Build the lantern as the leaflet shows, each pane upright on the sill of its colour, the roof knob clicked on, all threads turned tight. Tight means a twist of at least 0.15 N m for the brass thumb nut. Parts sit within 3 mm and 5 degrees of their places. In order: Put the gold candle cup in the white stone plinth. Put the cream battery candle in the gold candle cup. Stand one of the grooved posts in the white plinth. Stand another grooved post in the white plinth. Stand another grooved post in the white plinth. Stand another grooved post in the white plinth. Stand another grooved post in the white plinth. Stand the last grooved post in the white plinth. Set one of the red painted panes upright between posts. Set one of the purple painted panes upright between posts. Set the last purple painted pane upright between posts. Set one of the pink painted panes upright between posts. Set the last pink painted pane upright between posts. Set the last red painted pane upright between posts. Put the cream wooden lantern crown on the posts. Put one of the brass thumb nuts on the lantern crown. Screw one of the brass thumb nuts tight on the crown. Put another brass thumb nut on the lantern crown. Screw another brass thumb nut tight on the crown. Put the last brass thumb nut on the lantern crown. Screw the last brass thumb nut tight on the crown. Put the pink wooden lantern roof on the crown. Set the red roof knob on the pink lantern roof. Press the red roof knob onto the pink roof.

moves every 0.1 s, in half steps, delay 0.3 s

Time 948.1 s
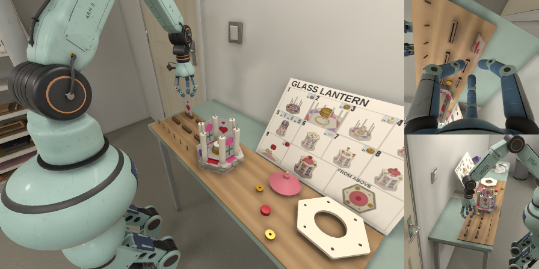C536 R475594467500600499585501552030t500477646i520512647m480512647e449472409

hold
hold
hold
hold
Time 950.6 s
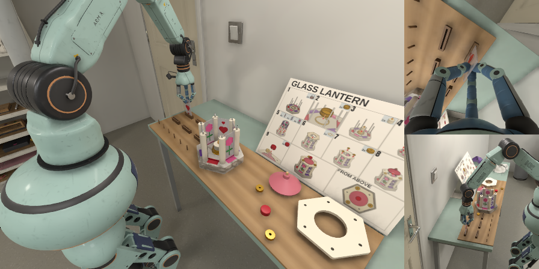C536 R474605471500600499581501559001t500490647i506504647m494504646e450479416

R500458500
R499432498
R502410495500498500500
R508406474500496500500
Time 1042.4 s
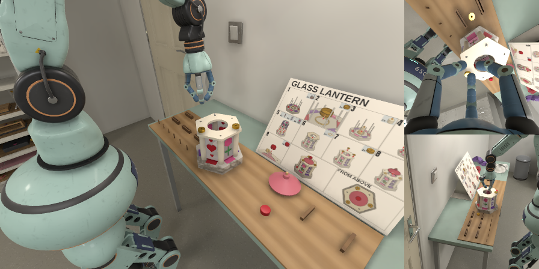C536 R495572401506599490593491463022t500480647i516509646m484509646e439449370

R504548542486402509500
R504558542486402509500
R502572543485400511500
R502590537487414510500
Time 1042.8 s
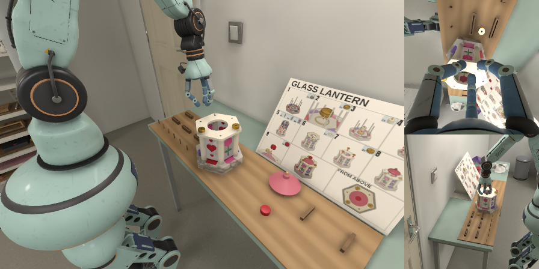C536 R496582412509599486589498546025t500480647i518510646m482510647e448455381

R502604528490436507500
R501604517495460504500
R501592506498484501500
R500572500
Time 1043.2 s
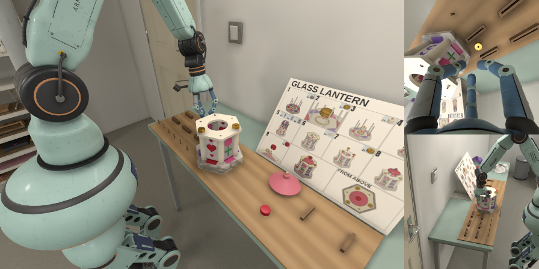C536 R497601420512598483544510589025t500480647i518510646m482510647e458467395

R499548498
R499526498
R500510500
hold
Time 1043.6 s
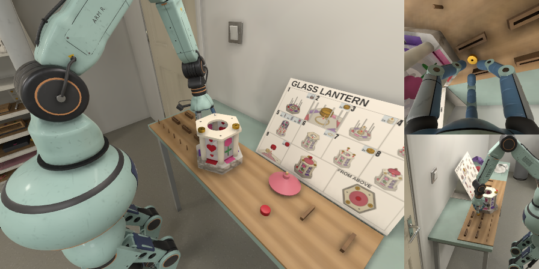C536 R497617420512598483537512592025t500480647i518510646m482510647e465478403

hold
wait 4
R503514496
R504526494501500502500
R503524496
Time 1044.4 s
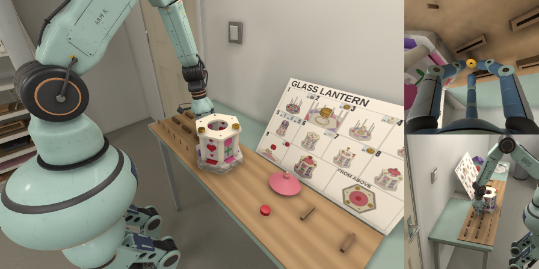C536 R497619420513598483537511592025t500480647i518510646m482510647e465478403

R499516503
R493508512
R487504519
R484500523
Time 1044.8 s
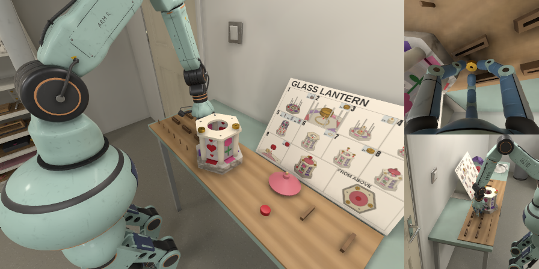C536 R497623420512598483537511592025t500480647i518510646m482510647e467481404

R482500524503500501500
R481500526507500506500t500500499
R481498526511500508500
R483498525511500508500
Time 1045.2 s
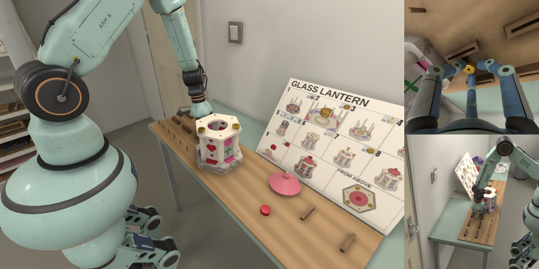C536 R495623424512598483537511592025t500480647i518510646m482510647e465482407

R482498524512500507500
R482500524512500507500
R483500525511500508500
R486500522511500508500
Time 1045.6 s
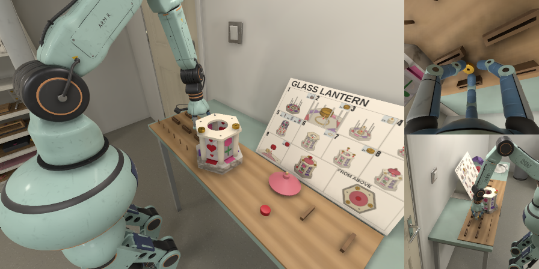C536 R490623430507599490537507593025t500480646i518510646m482510647e464482407

R489500518510500507500t500494500i505503500m495503500
R493498510
hold
R500498500501500502500
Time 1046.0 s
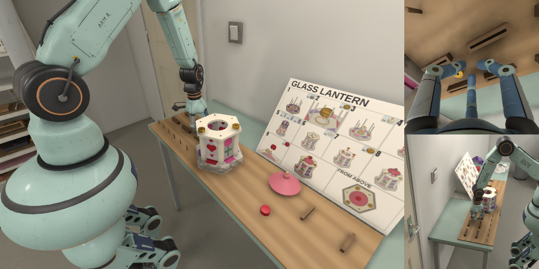C536 R487623435502600498536502593025t500480646i518510646m482510647e464481407

hold
hold
hold
hold
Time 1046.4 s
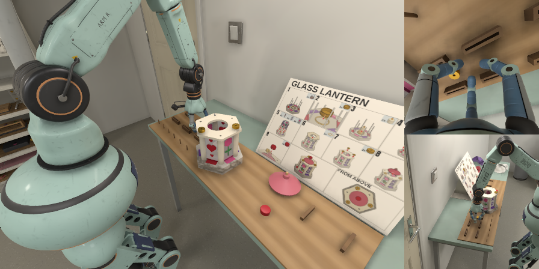C536 R486623436500600500536500593036t500474646i522513646m477513647e464481407

R501488497500490500500
R506478493500476500500i499500500m501499500
R508476485500456500500t500503499i495497498m506497498
R511480477500436500500t500499501i500499500m501500500
R515486475500426500500t500502500i496498499m504498499
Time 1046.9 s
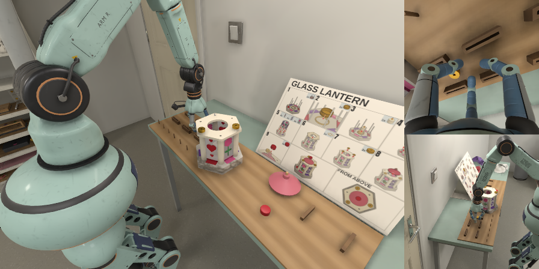C536 R486621436500600500531500595036t500474646i522513646m477513647e464479406

R515492475500426500500t500499501i502501501m498501501
R512498479499436498500
R509502482499448498500
R507506486500464500500
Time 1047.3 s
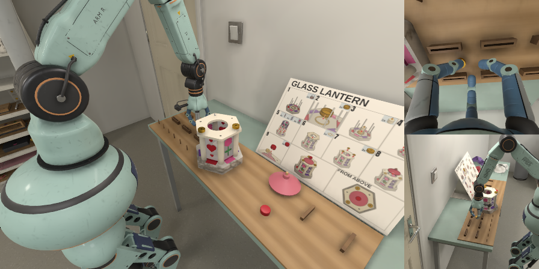C536 R489617431499600500483500599031t500475646i520511646m481512646e465476401

R505508491500478500500
R503506496500488500500
R500502500
Rm499500500
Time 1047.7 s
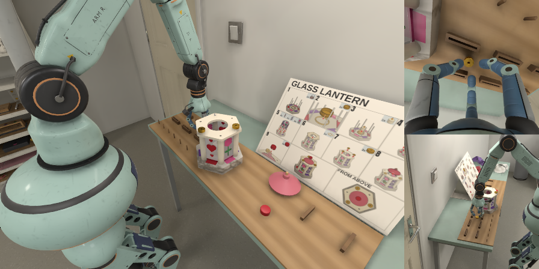C536 R491618427500600500451500587034t500474647i522512646m479512647e466477400

hold
hold
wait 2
R500516500
R498532501t500505500i496498500m505497500
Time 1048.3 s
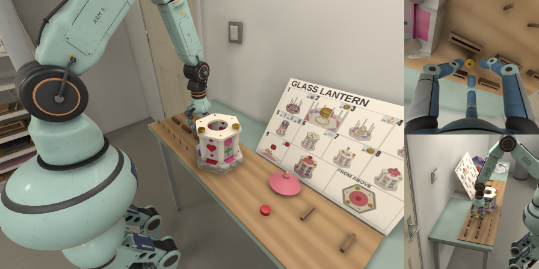C536 R491618427500600500448500585035t500474647i522513646m478513647e466477400

R498532501
R500524500t500505500i496498500m505497500
R499514498m502499500
Rt500506497i493496497m508496496
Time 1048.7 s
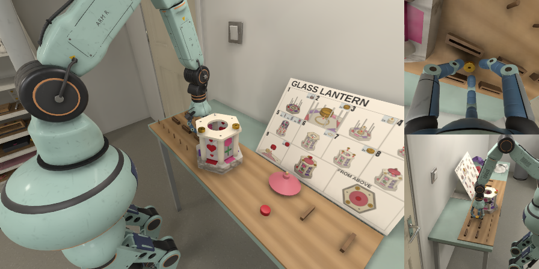C536 R491623427499600500448500585029t500478647i519511647m481511647e468481403

Rt500511495i487492493m515492492
Rm514491492
Ri493496496m510491494
Ri492496496
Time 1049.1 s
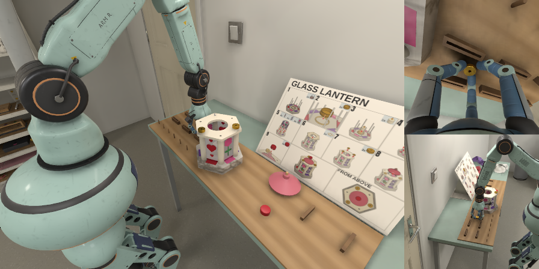C536 R491625427500600500448500585021t500481646i515509645m484510646e469482403

Rt500510496m510490494
Rt500511495i491495495m510489493
hold
Rm511489493
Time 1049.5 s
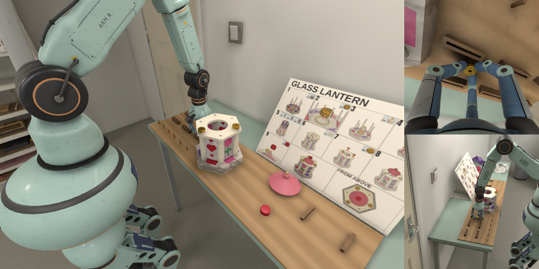C536 R491625427500600500448500585018t500481646i513507644m486510645e469482403

R500496500t500512495i490495495
R500478500t500512494m512488492
R500454500t500513494i490494494
R502426499
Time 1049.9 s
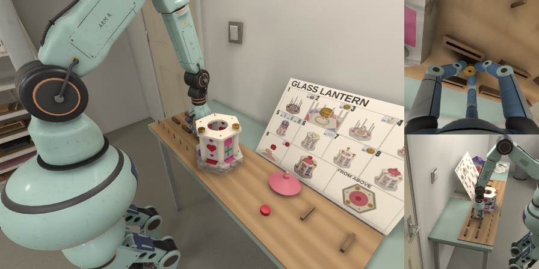C536 R491625427500600500448500585018t500481646i512507644m485509645e469482403

R505404496498494501500m513488492
R511394482498472501500t500514493i489493494m514487491
R522390466500446500500t500515492i488493493m515486490
R531396453500426500500
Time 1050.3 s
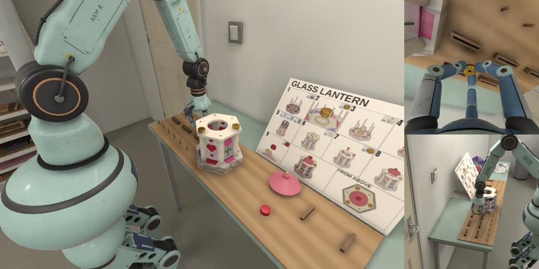C536 R491613427500600500447500585018t500481646i512507643m485509645e465475399

R537408443498412501500t500515493
R540426439498406501500i488492493
R539444442498408501500t500516492i488491492m516485489
R534470449497422499500
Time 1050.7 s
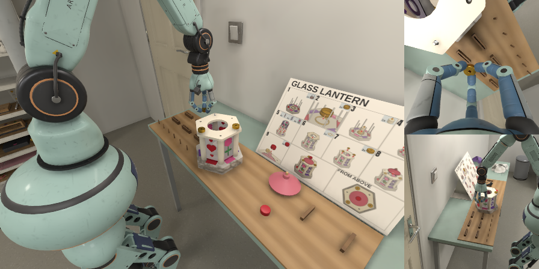C536 R496590419500600501416500554018t500481646i512508643m485509645e455461385

R526492461499438498500
R516512477500462500500i489492493
R508522489500482500500
R503516496
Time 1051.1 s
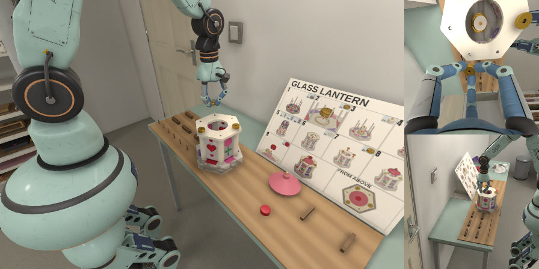C536 R505580406500600500401500489017t500481646i511507643m485508645e452455375

R499506498497498499500
hold
R500500500500500500500
hold
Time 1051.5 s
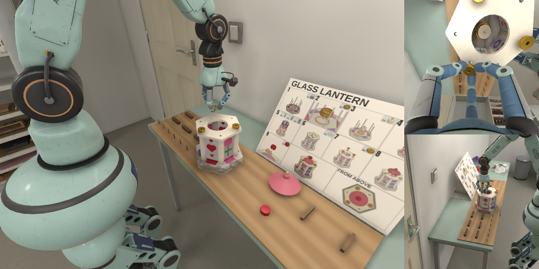C536 R506583405500600500402500480017t500481646i511507643m485508645e454457376

hold
hold
R500512500500490500500i490491494m515485489
R500524500500480500500
R501526502500484500500
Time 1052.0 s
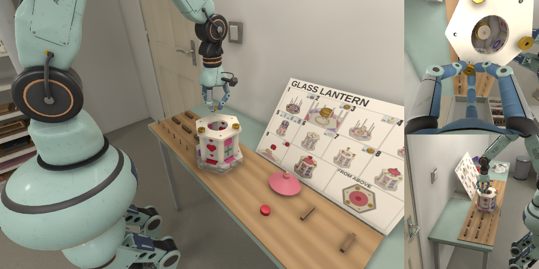C536 R506583404500600500402500480017t500481646i511507643m485508645e454457376

R498518501
R498510501
hold
hold
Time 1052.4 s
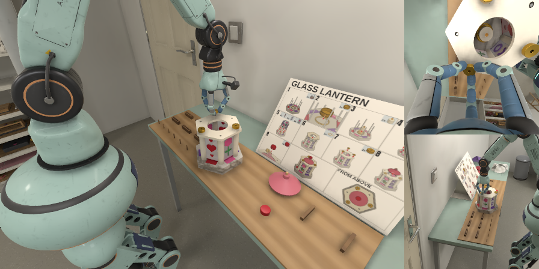C536 R506587405500600499404499471018t500481646i512507644m485508645e457459378

hold
hold
R501500502500550500500t500515493i491492494m513486491
R499500503500600500500t500514494i492493495m512486492
R499500503500616500500t500513494m511486492
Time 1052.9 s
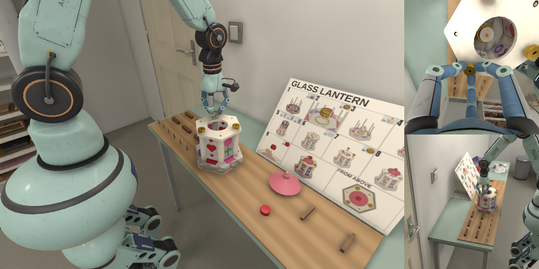C536 R506588405500600500404500471018t500481646i512507644m485508645e457459378

R500500504500618500500i493494495
R500500504500618500500i493494496m510487493
R502500504500618500500
R502500504501618502500
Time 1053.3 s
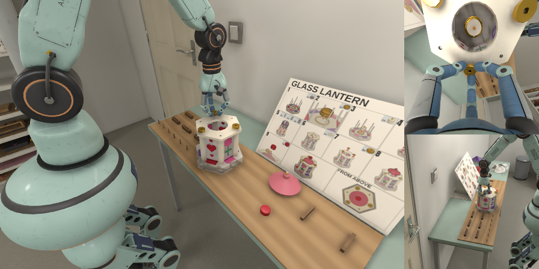C536 R505588405500600500413500550018t500481646i513507644m485508645e457458378

R502500504501618502500
R504502503500620500500t500513494m509487493
R504502503500618500500i493495496
R503500501500616500500
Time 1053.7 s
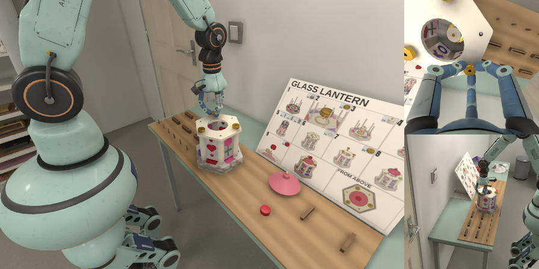C536 R505588406499600500485500599018t500481646i513507644m485508645e457459378

R504500500500618500500
R504502500502618499500
R504500498502618499500
R504500498500620500500
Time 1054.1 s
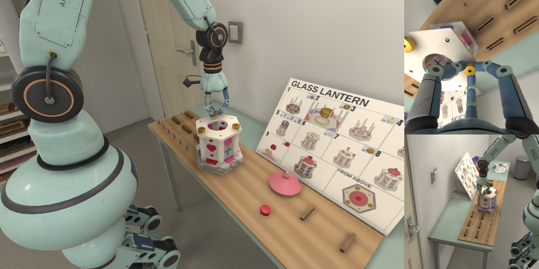C536 R506588406499600499559501580018t500481646i513507644m485508645e457459378

R502502499500618500500
R501500497500618500500
R501500497500618500500
R501502497500618500500
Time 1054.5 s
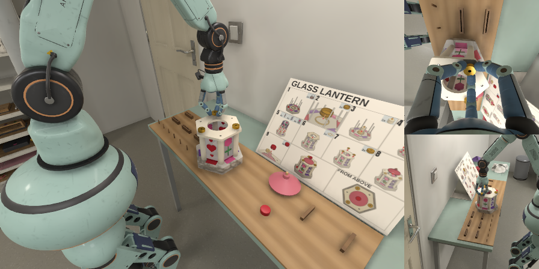C536 R507588406500600500600500503018t500481646i513507644m485508645e458459378

R501500497500618500500
R499500498500618500500
R499500498499618498500
R497500499499618498500t500514493i495494496
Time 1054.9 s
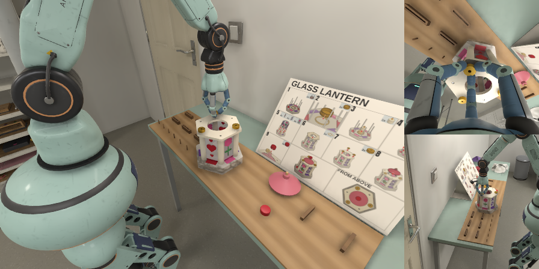C536 R507588405499600500556500417018t500481646i513507644m485508645e458459378

R497502499500618500500t500510495i496495497m508492495
R497502499500618500500t500503499i498498499m502497499
R498500501500602500500t500498500i501501500m499500500
R497496504500518500500t500497500i502501500m497500500
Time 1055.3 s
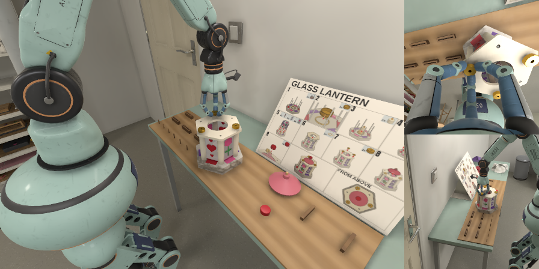C536 R507588405500600500481500402018t500481646i513507644m485508646e457459378

R499494507500430500500
R500496504500390500500
R501498502500380500500t500501500
R500500500500382500500t500501500
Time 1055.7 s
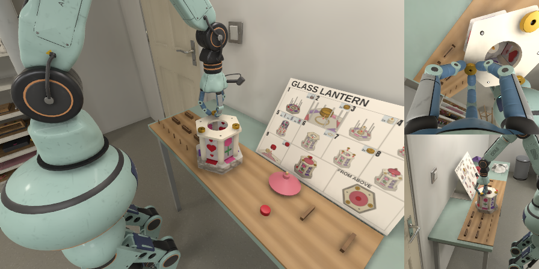C536 R506587405500600500446500416023t500479646i516509645m483509646e457459378

R500500500500382500500i499499499
R500500500500382500500i498498499
R500500500500382500500
R500500500500382500500
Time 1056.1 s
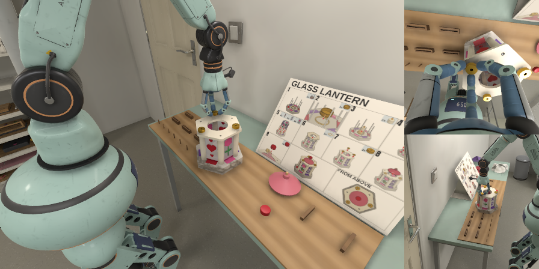C536 R506587405500600500542500409024t500479646i516510645m482509646e457458378

R500500500500382500500
R498500501500382500500
R500500500500382500500i499498499
R500502500500382500500
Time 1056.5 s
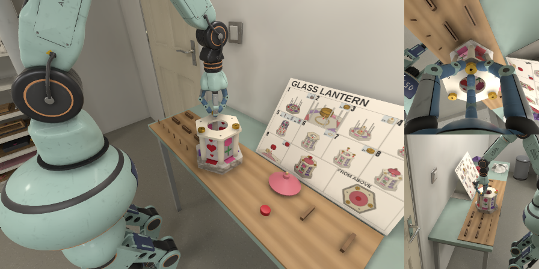C536 R506587405500600500597500477024t500479646i515509644m482509646e457458378

R500502500500384500500
R499500498500382500500
R499500498498382501500
R500500500498382501500
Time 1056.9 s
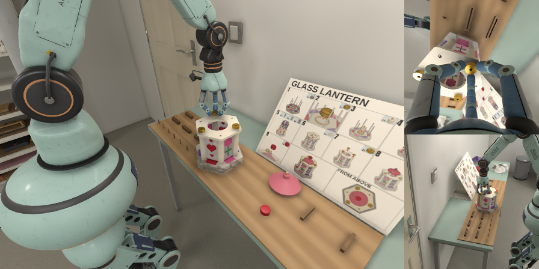C536 R506587406500600500579500561024t500479646i515509644m482509646e457459378

R500500500500382500500i499496500
R499500498500382500500
R499500498500382500500
R500500500500380500500i498496499
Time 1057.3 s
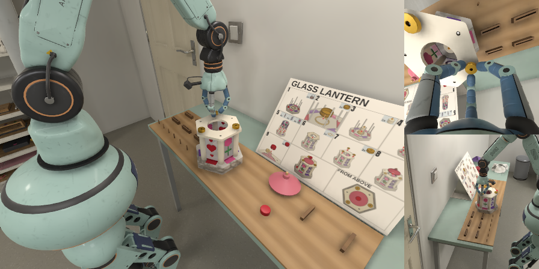C536 R506587406499600500501500600024t500479646i515510644m482509646e457459378

R502500499500380500500
R502500499500382500500i498497498
R502500499502382499500t500503501i502500501m503500501
R503500501502382499500i503501501
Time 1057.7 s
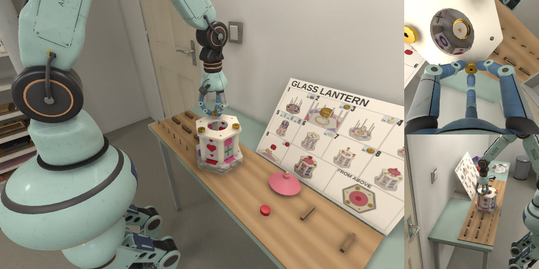C536 R506587405499600500430500571024t500479646i516509645m482509646e457459378

R503500501499390498500t500503501m503499501
R500500500500432500500t500505500m504498500
R497500499500476500500t500505500i501501501m501500500
Rt500501499m503500499
